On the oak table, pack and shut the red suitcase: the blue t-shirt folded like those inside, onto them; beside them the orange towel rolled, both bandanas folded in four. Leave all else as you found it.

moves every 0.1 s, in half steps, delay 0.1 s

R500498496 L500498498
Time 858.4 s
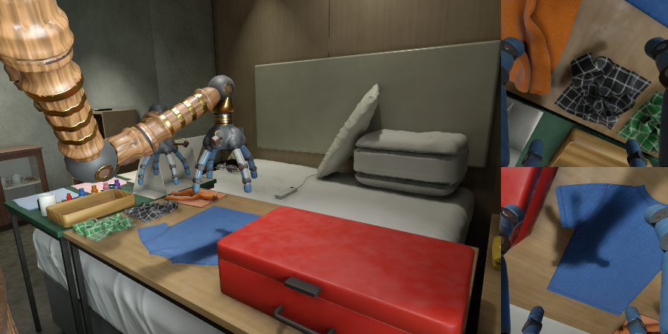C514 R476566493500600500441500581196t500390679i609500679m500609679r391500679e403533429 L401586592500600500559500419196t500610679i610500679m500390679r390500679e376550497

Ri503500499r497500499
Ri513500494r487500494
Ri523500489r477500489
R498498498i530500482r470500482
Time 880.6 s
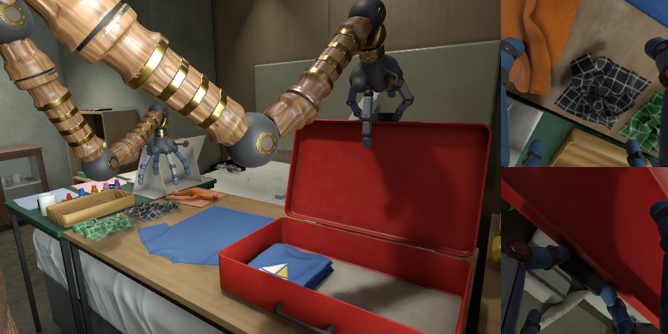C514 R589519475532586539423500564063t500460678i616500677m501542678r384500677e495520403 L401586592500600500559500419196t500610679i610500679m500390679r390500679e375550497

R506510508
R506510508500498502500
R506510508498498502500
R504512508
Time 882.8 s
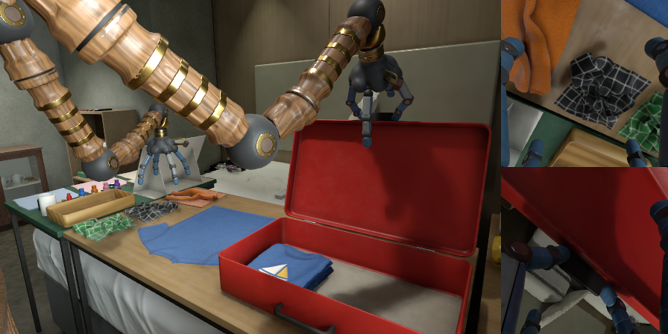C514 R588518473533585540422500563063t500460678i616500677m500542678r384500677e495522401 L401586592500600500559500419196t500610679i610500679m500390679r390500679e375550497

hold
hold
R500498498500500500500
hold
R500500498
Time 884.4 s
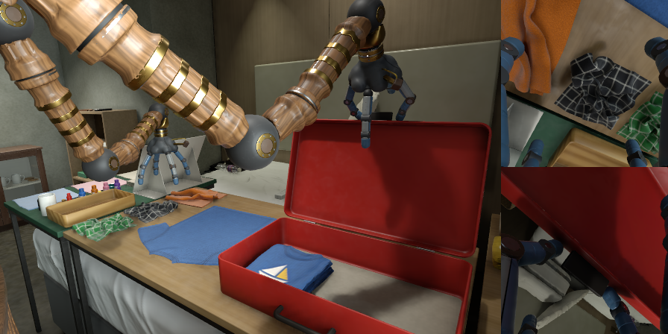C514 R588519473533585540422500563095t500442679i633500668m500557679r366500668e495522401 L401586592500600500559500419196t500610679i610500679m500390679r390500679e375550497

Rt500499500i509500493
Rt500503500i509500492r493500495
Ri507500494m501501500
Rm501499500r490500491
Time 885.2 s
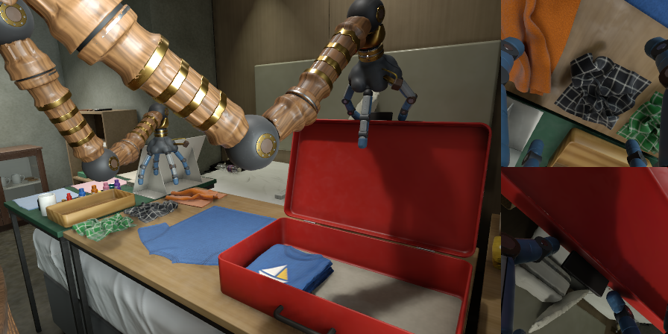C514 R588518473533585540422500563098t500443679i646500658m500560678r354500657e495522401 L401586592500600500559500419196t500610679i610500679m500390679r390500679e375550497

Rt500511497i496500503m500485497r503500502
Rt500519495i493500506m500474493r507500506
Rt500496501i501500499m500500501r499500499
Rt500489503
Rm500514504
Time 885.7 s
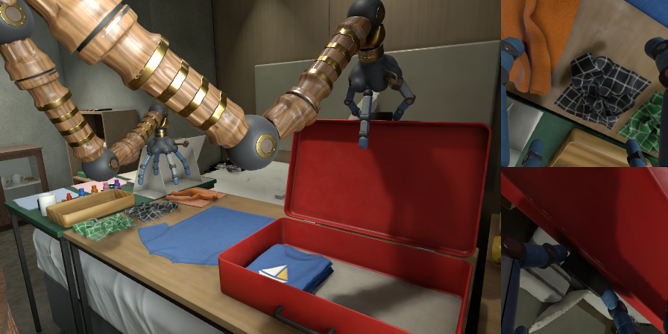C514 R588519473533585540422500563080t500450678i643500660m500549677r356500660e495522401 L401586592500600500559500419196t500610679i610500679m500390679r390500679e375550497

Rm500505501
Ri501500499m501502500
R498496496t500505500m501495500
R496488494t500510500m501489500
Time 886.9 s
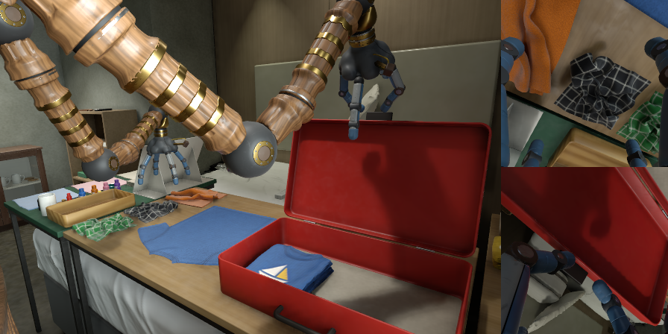C514 R577512462531587538422500563044t500468677i644500659m500531677r356500659e493526398 L401586592500600500559500419196t500610679i610500679m500390679r390500679e375550497

R483498479t500501500i501500500m500497500r499500500e524500455
R481498479498498502500t500509497i494500505m500487495r506500505e539498430
R475502473498498504500t500501499i499500500m500498499r501500500e542496414
R468504464498500504500t500495502i503500497m500507503r498500498e540494406
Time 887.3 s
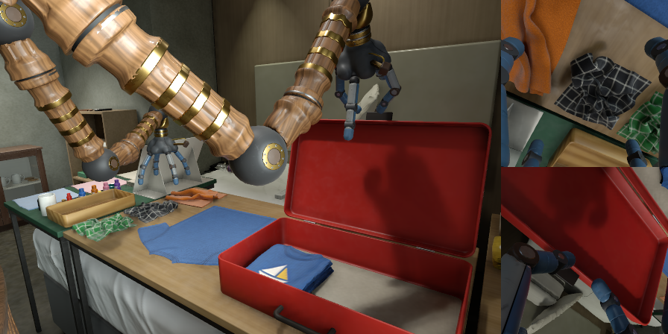C514 R572512458530588536422501563033t500472676i639500663m500524675r358500661e499527384 L401586592500600500559500419196t500610679i610500679m500390679r390500679e375550497

R462504460498500506500i505500496e536490406
R454506458496498506500t500497502i505500496e532486403
R448506456496498506500i505500496e530482403
R444510453496498510500e528478405
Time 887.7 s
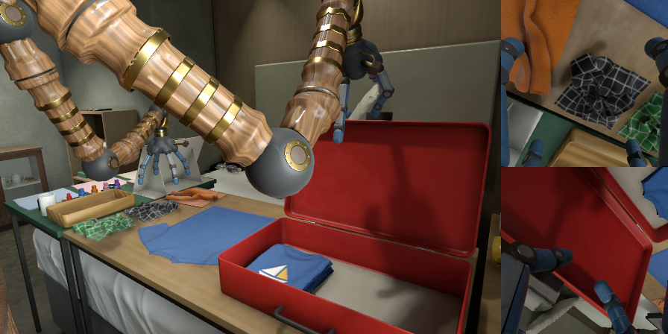C514 R563514449529590533423502563050t500465679i644500659m500534679r354500657e506525363 L401586592500600500559500419196t500610679i610500679m500390679r390500679e375550497

R442512453493498512500e528470411
R440518457491498512500e524468421
R442526459489498512500e517472433
R444532463489498512500e509480444
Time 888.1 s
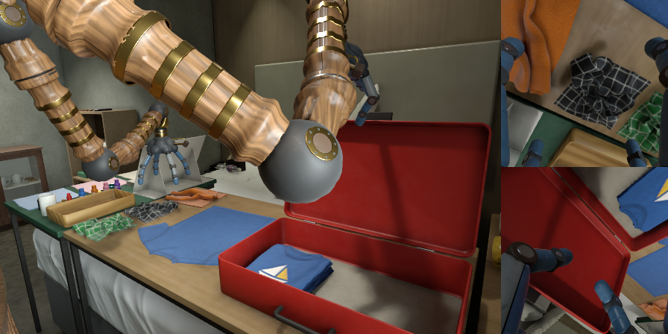C514 R550518439523593527422501563050t500465679i646500657m500534679r354500657e510520345 L401586592500600500559500419196t500610679i610500679m500390679r390500679e375550497

R443536467489500512500e502486454
R445540471489500512500e502486458
R447544474489498512500e506480454
R449546476490498510500e508476452
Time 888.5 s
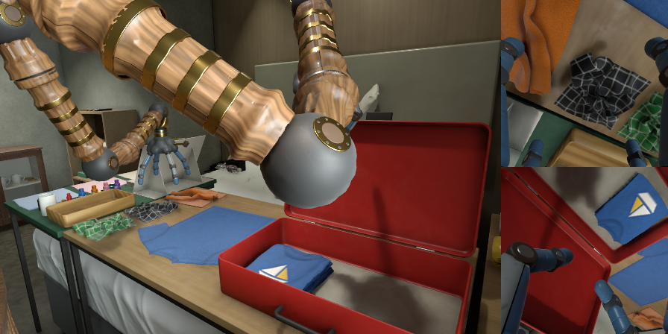C514 R538528433517597520422500563050t500465679i646500657m500534679r354500657e510517334 L401586592500600500559500419196t500610679i610500679m500390679r390500679e375550497

R449548478492500510500e508472454
R453548480492500510500e512466458
R459544484492500510500e516462463
R468534489494500508500e515464475
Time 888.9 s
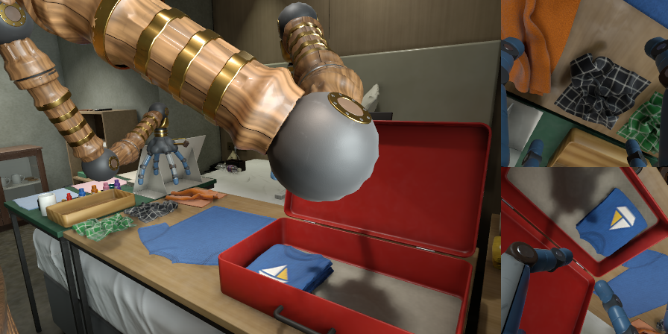C514 R528539429511598513423500563050t500465679i646500657m500534679r354500657e512510324 L401586592500600500559500419196t500610679i610500679m500390679r390500679e375550497

R476524491e509476484
R486514495498498504500e506488494
R494504498
hold
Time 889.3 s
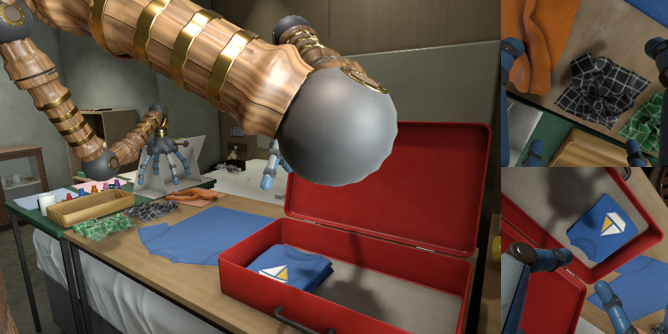C514 R525542428509599511422500563050t500465679i646500657m500534679r354500657e513507322 L401586592500600500559500419196t500610679i610500679m500390679r390500679e375550497

hold
hold
hold
R498498500
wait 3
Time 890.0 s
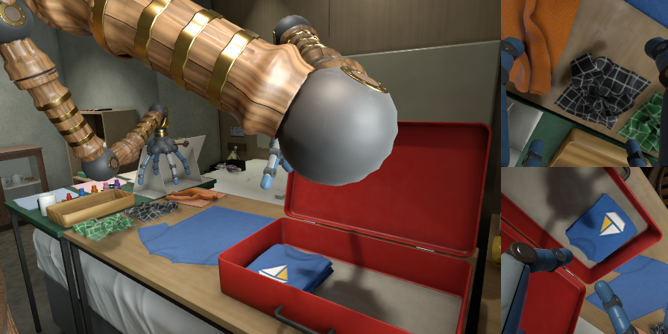C514 R525542428509599511422500563050t500465679i646500657m500534679r354500657e513507322 L401586592500600500559500419196t500610679i610500679m500390679r390500679e376550497

Li503500499r497500499
Li514500494r486500494
Li519500491r481500491
Li523500487r477500487
Li517500489r483500489
Li515500489r485500489
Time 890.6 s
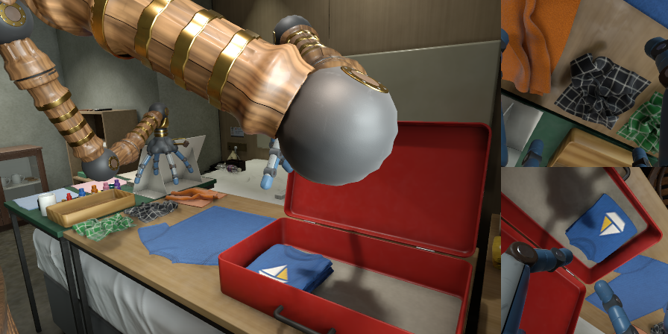C514 R525542428509599511422500563050t500465679i646500657m500534679r354500657e513507322 L401586592500600500559500419196t500610679i632500668m500390679r368500668e375550497

Li510500492r490500492
Li507500494r493500494
Rt500502500m500499500 Lt500499500m500501500
R494498502t500501499m500498499e506492504 L502498496500502500500t500493500m500507500
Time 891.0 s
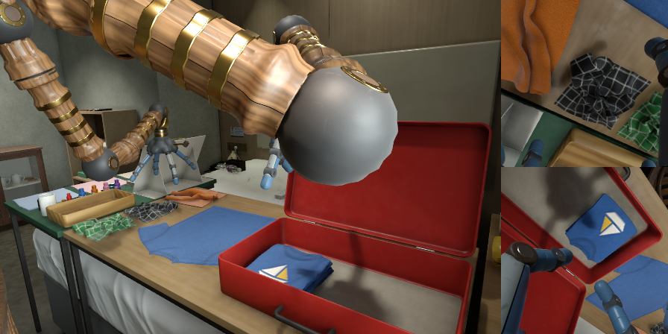C514 R525542428509599511422500563050t500465679i646500657m500534679r354500657e513507322 L401586592500600500559500419196t500610679i645500658m500390679r355500658e375550497

R488498507t500508497i497500503m500488496r503500503e514482507 L510498492500504500500t500488500m500512500
R479500515t500503500i499500500m500497500r500500501e522472511 L521500489500506500500t500489500m500511500e514498495
R471502523t500505498i499500501m500493497r502500502e527462517 L529500485500508500500t500492500m500511500e520498493
R467502529498500502500t500497502i501500499m500503502r500500499e533454526 L535498482500512500500t500495500m500511500e520498491
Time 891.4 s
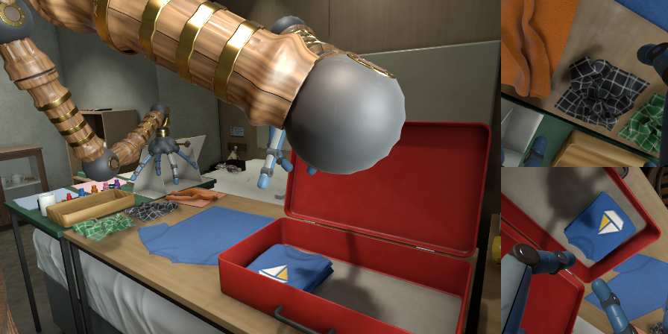C514 R522542430509599511422500563038t500470678i643500660m500528677r355500658e517501323 L405586591500600500556500417174t500597679i646500657m500403679r354500657e378550496

R462502532498498502500t500501500m500498500e533454534 L539498480500514500500t500495500m500511500e518498491
R458504534498498502500t500508497i499500501m500489495r501500501e530456537 L543500478500514500500t500494500m500511500
R458506534t500499501i502500498m500501501r496500496e524470541 L543500476500514500500t500493500m500511500
R458506534500498502500t500497502i503500497m500506503r495500496 L543500476500514498500t500492500m500511500
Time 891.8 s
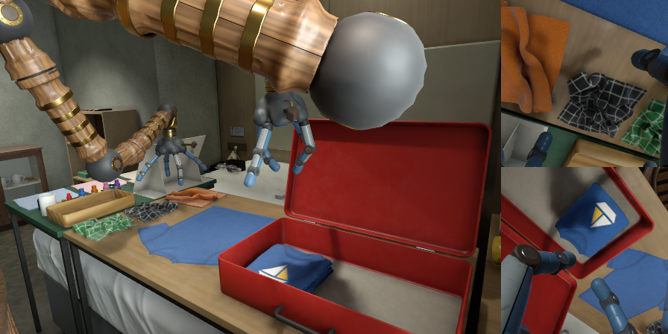C514 R514544438508599509422501562027t500475676i643500660m500522675r359500662e523492331 L414586586499600500548500412152t500589679i646500657m500417679r354500657e381550493

R458508532498498504500r495500496 L545500476500516498500t500492500m500511500
R460510532i504500496 L545500476500516500500t500492500m500512500
R462512532498498502500m500501500 L547502476500516500500t500492500m500512500
R462512532 L547502476500516500500t500492500m500512500
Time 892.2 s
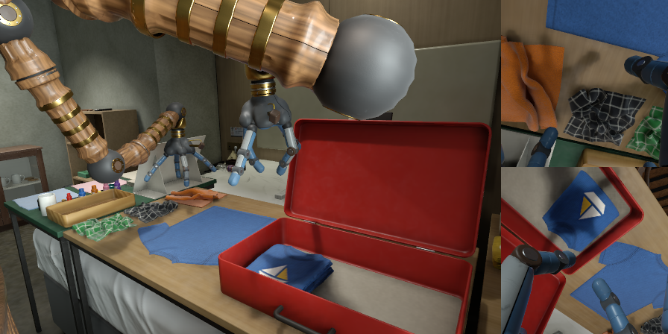C514 R505546445506600507421500562040t500470679i643500660m500530679r355500659e525494342 L425586581500600500537500407128t500579679i646500657m500431679r354500657e383550492

R463514530r498500498 L545500476500514500500t500492500m500512500
R463516528498498502500 L545500476500514498500t500491500m500512500
R465516528 L545500476500516498500t500489500m500513500
R467516527498498502500 L545502476498516500500t500488500m500513500
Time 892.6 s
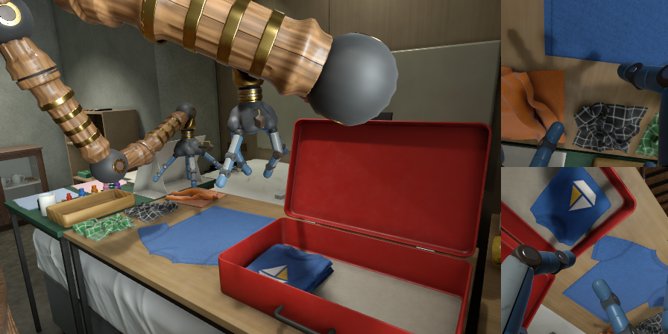C514 R497550452505600506420500561040t500470679i643500660m500530679r356500659e524497351 L435587576500600500526500403102t500567679i646500657m500446679r354500657e385550490

R469518527 L545502476498516500500t500488500m500513500
R471520525500500502500 L545502476500516498500t500487500m500513500
R471520523498500502500r497500497 L547502474500516498500t500487500m500513500
R473520521498498502500e496504534 L545502474500516500500t500487499m500506499
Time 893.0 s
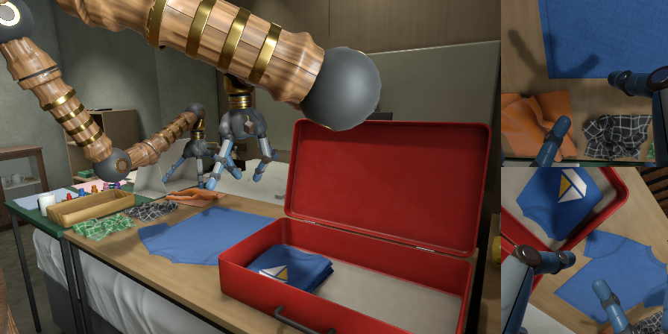C514 R491554458503600504420500560040t500470679i643500660m500530679r356500660e523500359 L446588571500600500513500401069t500551679i646500657m500462679r354500657e389549490

R475520521 L545502476500516500500t500487499m500506499
R477520521500498502500 L545504476500516498500t500487500
R477522519498498502500 L545504476500514498500t500495500m500501500
R479522515 L545502476500516500500t500494497i498500502m500513495r502500502
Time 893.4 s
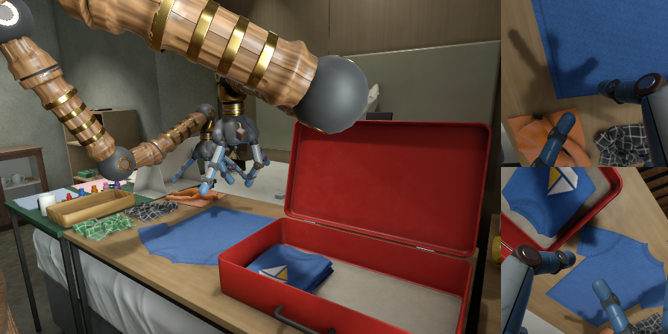C514 R486559463502600502419500559040t500470679i643500660m500530679r356500660e522501366 L456589566500600500501500400045t500534679i646500657m500469679r354500657e392548489

R481524515498500502500 L547502476500516500500t500497500i501500500m500501500r499500500
R485524513 L545504476500516498500t500495498i499500502m500506497r501500502
R487524511498498502500 L545504476500516498500t500503501i501500500m500495502r499500500
R490524510 L545504474500516498500t500501500m500498501
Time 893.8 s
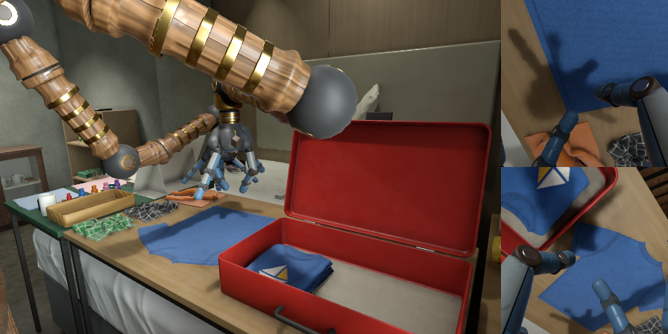C514 R482564466501600500419500559040t500470679i643500660m500530679r356500660e520504370 L466590561500600500489500401035t500529677i646500658m500475676r354500658e396546489

R490524508 L545502474500516498500t500495499i498500501m500506498r502500501
R490528508 L543504476500516500500t500487495i493500506m500516492r507500506
R490530508 L545506476502516500500t500503502i500500501m500496502r500500501
R492532508 L545508474500514498500t500505503i503500497r497500497
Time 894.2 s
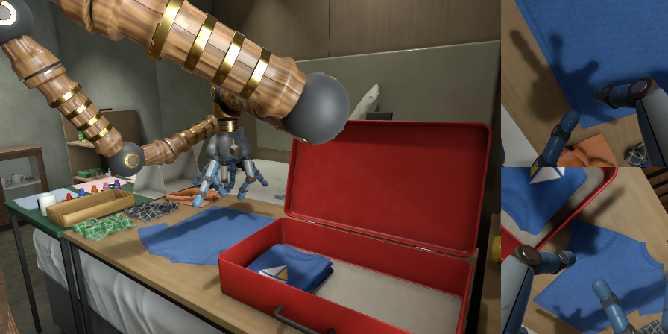C514 R480571469500600500419500558040t500470679i643500660m500530679r356500660e518507372 L477592556499600500477499403021t500523675i642500661m500483673r358500661e401544489

R494534506 L545508476500514498500
R492538506 L543510476500514498500i503500497r497500497
R492540506 L543514476500512500500i503500497r497500497
R494540506e492510506 L543516478500512498500i503500497r497500497
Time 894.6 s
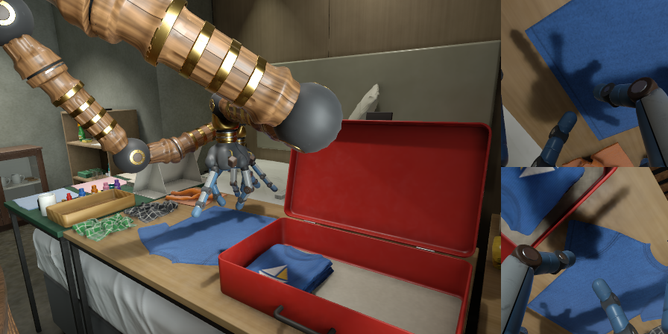C514 R479579470500600500419500558040t500470679i643500660m500530679r356500660e515511373 L487595551500600500466500406040t500530679i642500661m500471679r358500661e405541489

R494542506 L541516476500512498500i503500497r497500497
R494544504 L539518476500512498500i503500497r497500497
R492544504 L541520478500514498500i503500497r497500497
R494544504 L539522478500514498500i503500497r497500497
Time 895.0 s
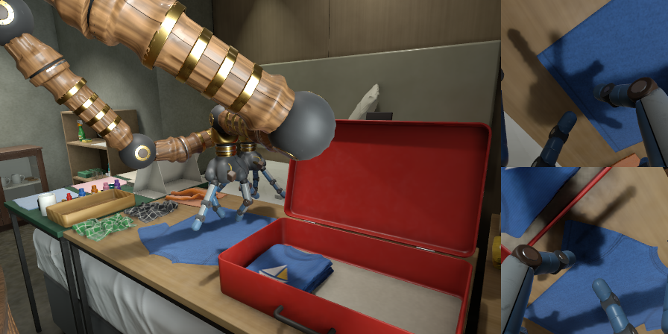C514 R478589472500600500419500558040t500470679i643500660m500530679r356500660e513514374 L497599546500600500458500409040t500530679i640500663m500470679r360500663e410538489

R496546504e480528501 L539522478500512500500i503500497r497500497
R496548502e476532499 L539522478500512500500i503500497r497500497
R496548500 L539522478502512498500
R496544500 L535520480502512498500i505500496r495500496
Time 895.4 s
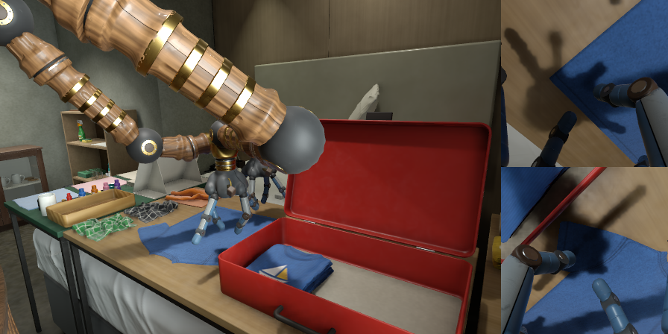C514 R477600473500600500419500558040t500470679i643500660m500530679r356500660e508520374 L506604542499600500449499414040t500530679i637500665m500470679r363500665e416533489

R498540500 L531518481500510498500
R496532500 L525514485500508498500i506500495r494500495
R498522500 L517510489500506498500i505500496r495500496
R498510498 L508504494i504500496r495500496
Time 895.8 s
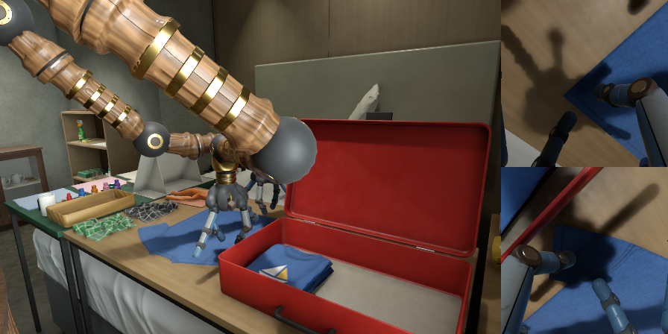C514 R477608473500600500419500558040t500470679i643500660m500530679r356500660e506522374 L513609538499600500443500418040t500530679i642500661m500470679r358500661e421529489

R498504498
Li502500498
R498498500
Lr498500498
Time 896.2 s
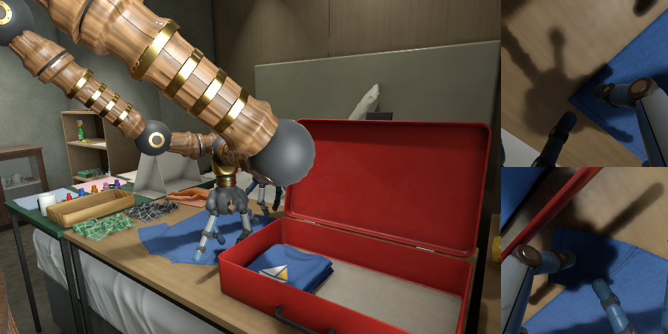C514 R477609473500600500419500558040t500470679i643500660m500530679r356500660e506523374 L514609538500600500442500418040t500530679i646500658m500470679r356500659e421529489

hold
hold
L496496498r497500497
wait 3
R498502500 L498500500
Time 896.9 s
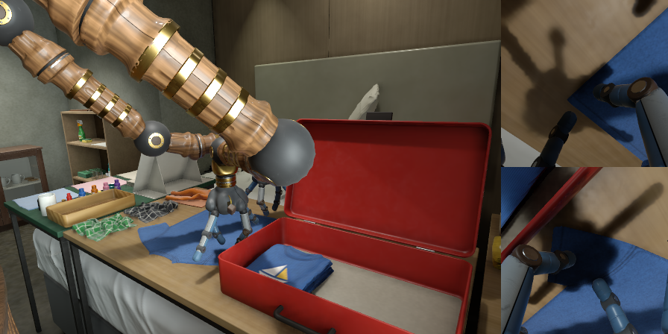C514 R477609473500600500419500558040t500470679i643500660m500530679r356500660e506522374 L513609538500600500442500418040t500530679i646500658m500470679r356500660e421530489

R496504502 L498504500
R492510504 L498510500
R492514504 L498514502
R494518502 L498518502
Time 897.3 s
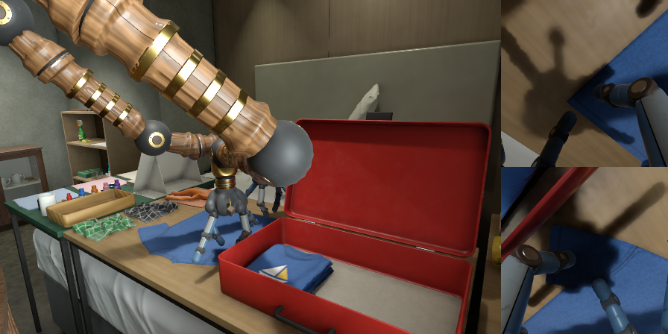C514 R476612474500600500419500558040t500470679i643500660m500530679r356500660e505523375 L514612538500600500442500418040t500530679i646500658m500470679r356500660e421529490

R496520502 L496520500
R498520500 L498518498
R498518498 L498514498
R498512498 L498510500
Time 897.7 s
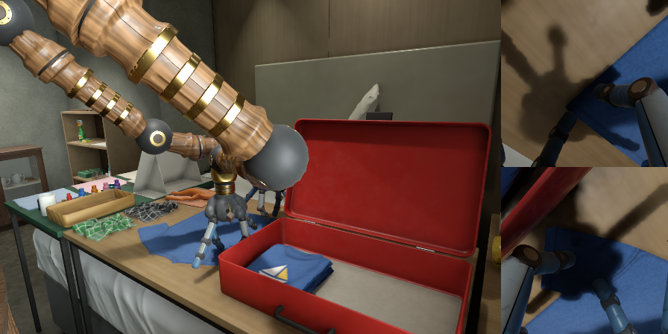C514 R476616474500600500419500558040t500470679i643500660m500530679r356500660e503525375 L514616538500600500442500418040t500530679i646500658m500470679r356500660e422528490

R498508500 L498506500
hold
L496498498
hold
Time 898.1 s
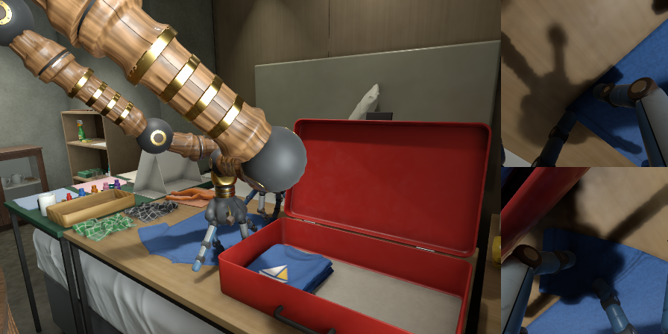C514 R476617474500600500419500558040t500470679i643500660m500530679r356500660e503525376 L514617538500600500442500418040t500530679i646500658m500470679r356500660e422528490

hold
L498498500
R498500498 L498500500
R498504498 L498502498
hold
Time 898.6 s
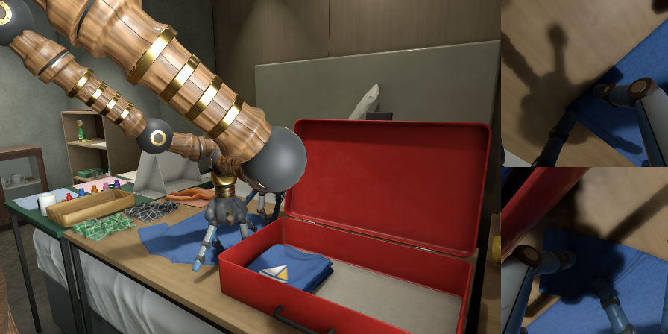C514 R476618474500600500419500558040t500470679i643500660m500530679r356500660e503526375 L514618538500600500442500418040t500530679i646500658m500470679r356500660e422528490

R498504500 L498500498
R498504500 L496502500
R498504498 L496502500
R498504498 L498502498
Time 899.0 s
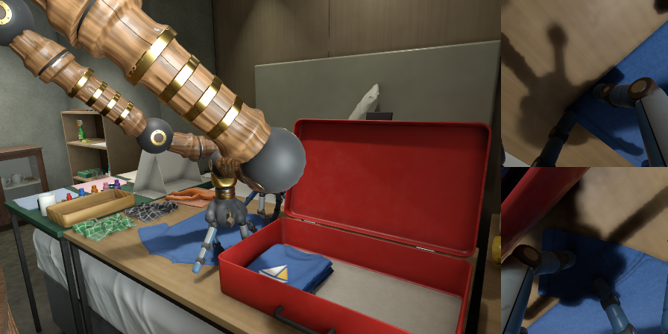C514 R476619474500600500419500558040t500470679i643500660m500530679r356500660e502526375 L513619538500600500442500418040t500530679i646500658m500470679r356500660e422528490

R498504500 L498504498
R498504500 L498504498
L496504498
hold
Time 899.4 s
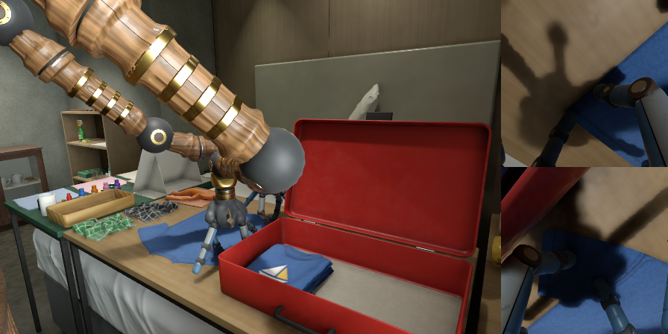C514 R476619474500600500419500558040t500470679i643500660m500529678r356500660e502526376 L514619538500600500442500418039t500530679i646500658m500471679r356500660e423527490

L496504498
hold
Rm500501501
Lm501498501
hold
Lt500500501
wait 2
Rt500505500i503500497m500496500r498500498 Lt500495500m501504501r498500498
R496504500 L494506496t500494500
R494504502t500505500m500495500 L492506494t500494500m500505500
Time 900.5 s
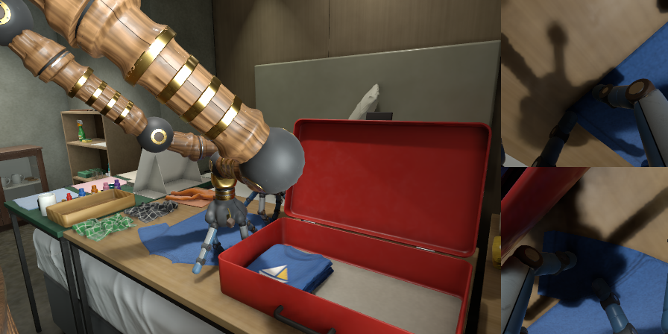C514 R476619474500600500419500558033t500475679i643500661m500527678r357500660e502526376 L514619538500600500442500418032t500526679i646500658m500474679r357500660e423527490

R492504504t500504500m500496500 L490506492t500494500m500505500
R492504504t500504500m500496500 L492504494t500495500m500505500
R494504502t500504501m500496501 L492504494t500495500m500504500
R494502502t500504501m500497501 L492506494t500501500m500505500
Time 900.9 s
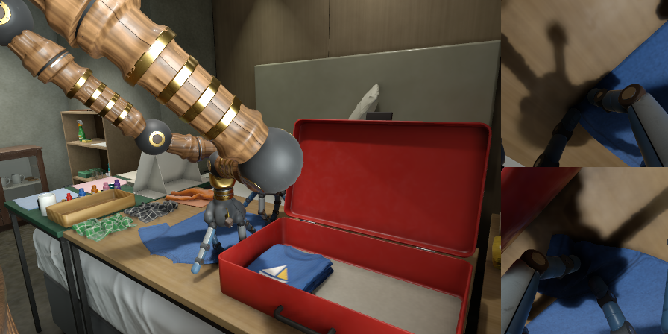C514 R475619475500600500419500558021t500480678i642500661m500521678r357500661e502526377 L513619537500600500442500418019t500518679i646500658m500480679r357500661e421529489

R494504502t500504501m500496501 L492506494t500502500m500504500
R494504502t500505500m500496500 L492504494m500504500
R494504502t500505500m500496500 L492504492m500504501
R492504504t500505500m500495500 L492506492
